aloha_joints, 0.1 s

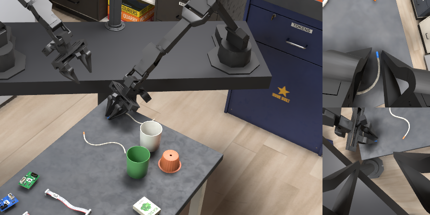R joints 49 -5 121 12 36 171, 306 -152 159, 23 45 -86, 78 -62 -11, 66. L joints 59 41 84 14 20 163, 356 -59 12, 23 -54 -81, -91 -42 2, 19. Camera 1806 -175 1309, -74 15 -65, 14 99 8
[1.034, 0.711, 1.470, 0.242, 0.345, 2.839, 0.30, 0.852, -0.094, 2.108, 0.207, 0.623, 2.987, 1.00]

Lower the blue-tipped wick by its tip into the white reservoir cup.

[1.032, 0.712, 1.468, 0.234, 0.347, 2.841, 0.00, 0.852, -0.094, 2.108, 0.207, 0.623, 2.987, 1.00]
